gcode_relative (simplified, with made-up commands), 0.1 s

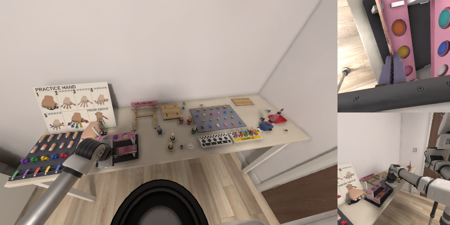R 549 216 60, 34 2 -94, 94 3 34, 3. Base. Head -10 45. Camera 250 -14 626, 70 -12 -71, -17 -98 0

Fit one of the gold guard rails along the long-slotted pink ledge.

G91 G1 X-0.8 Y-0.3 Z-0.2 A0.0 B0.0 C0.0 S0.0
